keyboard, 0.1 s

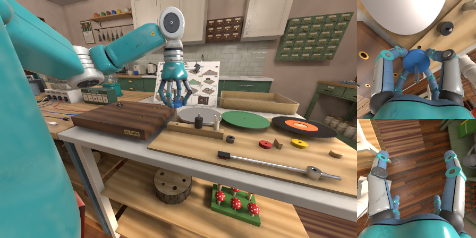R 530 12 -129, 43 87 24, 25 14 -96, 126, tips 0 -73 123, 72 0 123, 0 72 123, -72 0 123. L -12 110 407, 2 100 2, 95 -1 -30, 51, tips 0 32 123, 32 0 123, 0 -32 123, -32 0 123. Base. Head 47 23. Camera 227, 0 39 92, 100 0 0

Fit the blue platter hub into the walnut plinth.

L> x15
